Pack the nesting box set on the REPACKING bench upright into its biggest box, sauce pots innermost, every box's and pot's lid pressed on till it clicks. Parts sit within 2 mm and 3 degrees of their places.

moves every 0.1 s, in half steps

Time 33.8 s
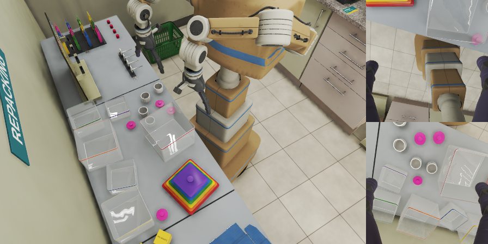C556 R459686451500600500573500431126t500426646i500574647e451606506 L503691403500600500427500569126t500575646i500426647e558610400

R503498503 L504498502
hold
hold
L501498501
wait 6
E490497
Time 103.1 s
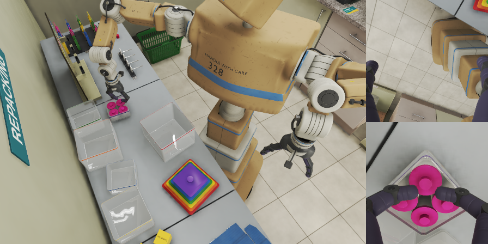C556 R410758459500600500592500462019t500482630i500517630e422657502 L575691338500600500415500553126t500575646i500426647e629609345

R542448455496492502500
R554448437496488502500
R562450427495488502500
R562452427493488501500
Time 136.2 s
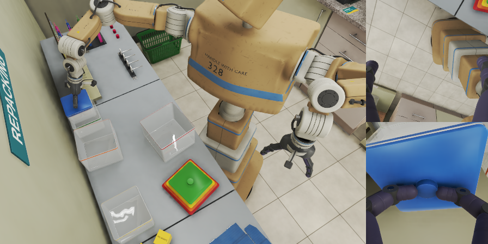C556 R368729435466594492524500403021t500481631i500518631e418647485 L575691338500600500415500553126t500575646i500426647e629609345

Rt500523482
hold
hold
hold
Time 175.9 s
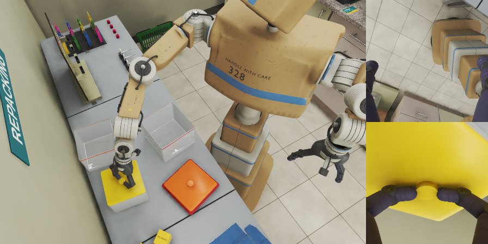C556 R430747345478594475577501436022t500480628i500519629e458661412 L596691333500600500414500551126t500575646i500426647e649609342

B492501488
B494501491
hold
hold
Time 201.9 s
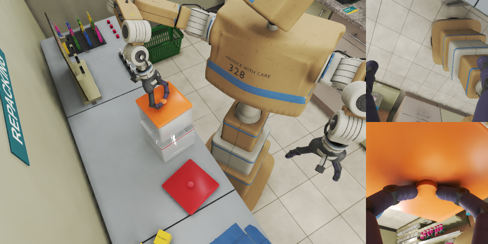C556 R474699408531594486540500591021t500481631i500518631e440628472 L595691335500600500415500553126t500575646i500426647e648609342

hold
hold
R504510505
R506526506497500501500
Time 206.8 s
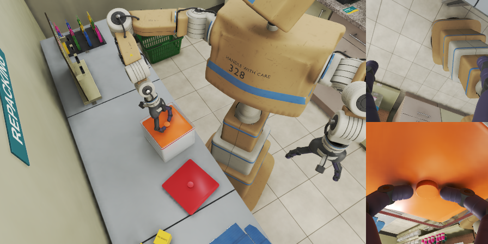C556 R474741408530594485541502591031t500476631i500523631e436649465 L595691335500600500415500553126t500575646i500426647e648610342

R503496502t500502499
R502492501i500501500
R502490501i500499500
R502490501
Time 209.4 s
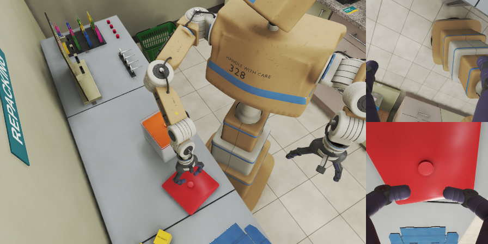C556 R499756350510599486586499551038t500472630i500527631e475661405 L596691334500600500415500553126t500575646i500426647e648609342

R499532497
hold
R498500503
hold
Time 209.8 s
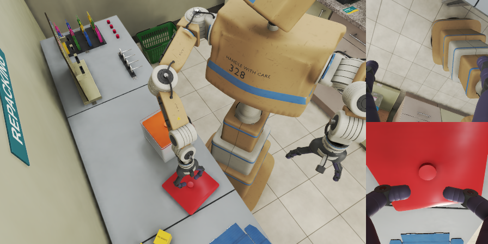C556 R499760349509599485586500550038t500472630i500527631e477664405 L595691335500600500415500553126t500575646i500426647e648609342

hold
hold
R498498503
R495498504
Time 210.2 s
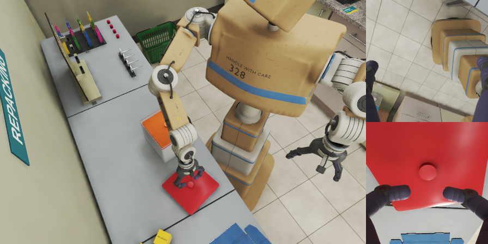C556 R499760349509598485586500550038t500472630i500527631e477664405 L595691334500600500415500552126t500575646i500426647e648609342

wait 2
R500496504
hold
R500500504
R500510504
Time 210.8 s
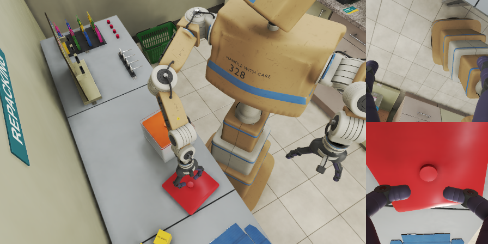C556 R498761349509598485586500550038t500472630i500527631e476664405 L595691335500600500415500553126t500575646i500426647e648609342

R501524505
R504534505
R502538504
R500532504
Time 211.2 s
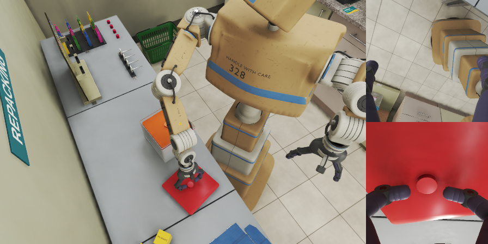C556 R499769349509599485586499550038t500472630i500527631e479669405 L595691334500600500415500553126t500575646i500426647e648609342

R500522504
R500510504
hold
hold
Rt500507500i500496500
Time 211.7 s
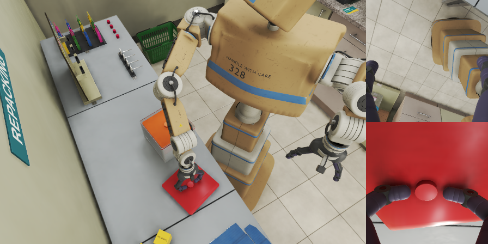C556 R499771349509598485586500550037t500472630i500527630e480671405 L595691335500600500415500553126t500575646i500426647e648609342

hold
Ri500496500
Rt500498500i500496500
Ri500496501
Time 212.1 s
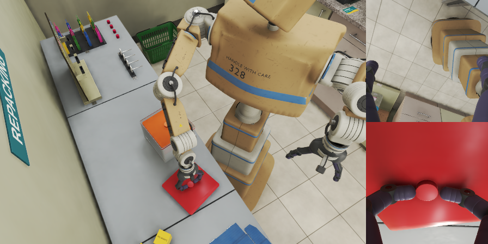C556 R499771349509598485586500550028t500478630i500523630e480672405 L595691334500600500415500553126t500575646i500426647e648609342

Ri500496501
Ri500496501
Ri500495500
Ri500495500
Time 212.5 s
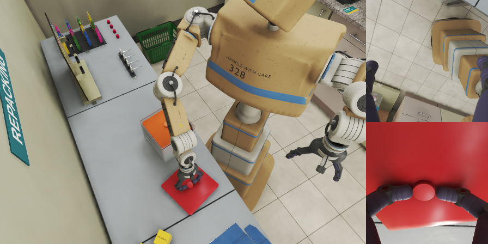C556 R499771350509598485586500550026t500475630i500518630e480671405 L595691335500600500415500553126t500575646i500426647e648609342

Ri500495500
Rt500505499i500495498
Rt500515494i500483489
Rt500523488i500473479
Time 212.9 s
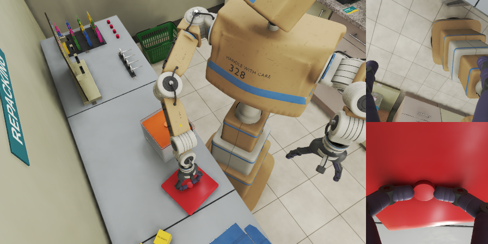C556 R499771350509598485586500550022t500477629i500516630e480672405 L595691334500600500415500553126t500575646i500426647e648609342

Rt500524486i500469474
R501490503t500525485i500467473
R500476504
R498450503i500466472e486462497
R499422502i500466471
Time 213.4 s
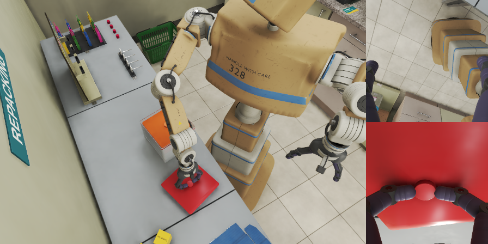C556 R499766349509598485587500550021t500479630i500516631e478667405 L595691334500600500415500553126t500575646i500426647e648609342

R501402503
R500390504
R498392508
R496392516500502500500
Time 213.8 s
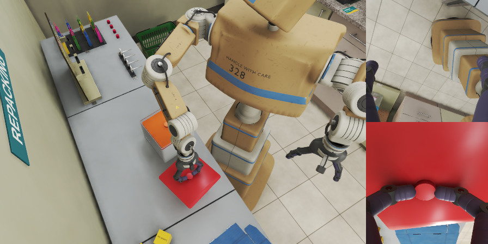C556 R498744350509598484587500550021t500479630i500516631e472652406 L595691335500600500415500553126t500575646i500426647e648609342

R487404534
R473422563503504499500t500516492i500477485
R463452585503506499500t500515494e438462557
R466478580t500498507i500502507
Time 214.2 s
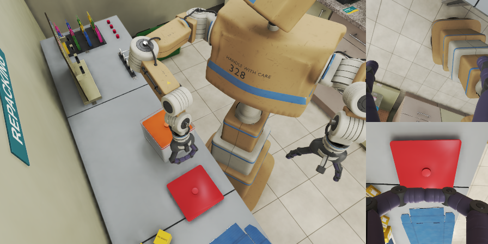C556 R493727361508598484588501547000t500491626i500502626e461641416 L595691335500600500415500553126t500575646i500426647e648609342

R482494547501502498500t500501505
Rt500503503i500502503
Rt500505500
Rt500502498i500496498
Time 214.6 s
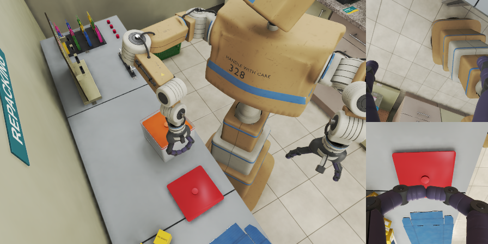C556 R491727367508598484589500546000t500492631i500505631e457640420 L595691335500600500415500552126t500575646i500426647e648609342

Rt500502498
hold
R501492503t500500499i500499499
R501482503t500492500i500510500
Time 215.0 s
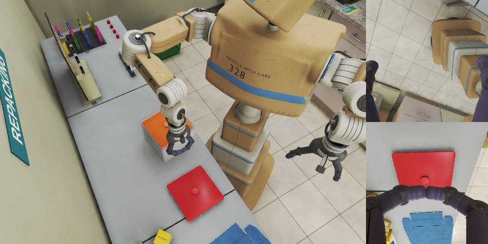C556 R491726367508598484589500546000t500491630i500504631e457640420 L595691335500600500415500553126t500575646i500426647e648609342

R504488493498500499500t500484500i500520500
R510508483497498498500t500483501i500521500
R518530469493496496500
R523546451491496495500i500507500
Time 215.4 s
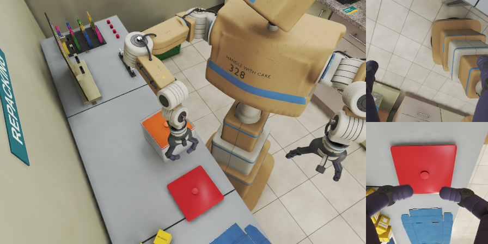C556 R493728362510598482588500548034t500474631i500524630e458642418 L595691335500600500415500553126t500575646i500426647e648609342

R528556442489496496500t500498500
R531562437487494495500t500500499
R529570441488494493500t500500499
R527576449488496493500
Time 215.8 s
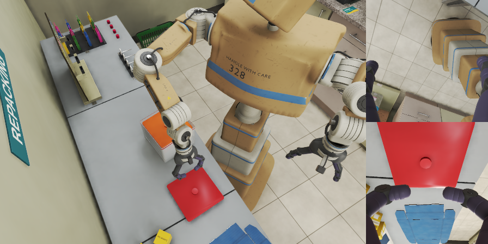C556 R500742349515596476586499551037t500472630i500527630e466653411 L595691334500600500415500553126t500575646i500426647e648609342

R520580461489496496500
R512580475492498498500
R507568488
R502548497496500500500
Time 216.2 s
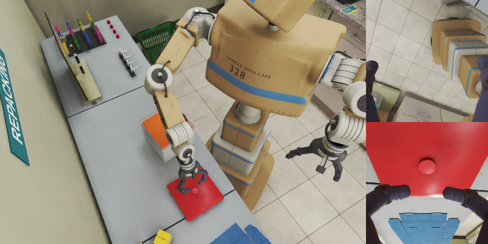C556 R503759342518594472585499553038t500472630i500527630e473666407 L595691334500600500415500553126t500575646i500426647e648609342

R502526501
hold
hold
R498498503
